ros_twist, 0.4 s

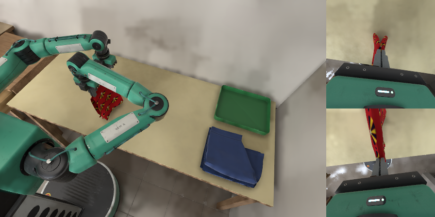R 444 -121 265, -1 -1 -100, 4 -100 0, 2. L 606 -119 264, 0 -1 -100, 3 -100 1, 2. Base. Camera 27 -628 1006, 52 16 -84, 34 -94 4

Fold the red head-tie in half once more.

right_twist: {linear: {x: 0.001, y: 0.002, z: 0.001}, angular: {x: 0.00, y: 0.00, z: 0.00}}
right_gripper: {position: 0.001}
left_twist: {linear: {x: -0.002, y: 0.005, z: 0.000}, angular: {x: 0.00, y: 0.00, z: 0.00}}
left_gripper: {position: 0.000}
cmd_vel: {linear: {x: 0.000, y: 0.000}, angular: {z: 0.000}}
